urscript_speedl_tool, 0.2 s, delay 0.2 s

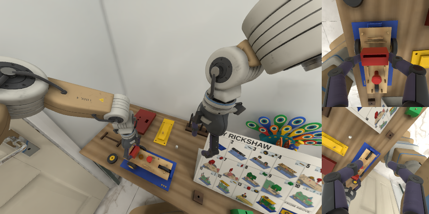R 121 304 181, -1 100 0, 20 0 -98, 50, tips 0 -33 146, 0 33 147. L -136 529 267, 0 100 1, 39 0 92, 47, tips 0 31 146, 0 -32 146. Base. Head -7 41. Camera 1400, 0 66 75, 100 0 0

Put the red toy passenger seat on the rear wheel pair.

speedl(in_tool([0.000, 0.000, 0.000, 0.00, 0.00, 0.00]), a=5) # right
rq_move(155) # right
set_thumb([0.000, 0.000, 0.000]) # right
set_index([0.000, 0.000, 0.000]) # right
speedl(in_tool([0.009, 0.007, 0.018, 0.01, -0.03, 0.02]), a=5) # left
rq_move(191) # left
set_thumb([0.000, 0.000, 0.000]) # left
set_index([0.000, 0.000, 0.000]) # left
set_base([0.000, 0.000, 0.00])
set_head([0.00, 0.00])
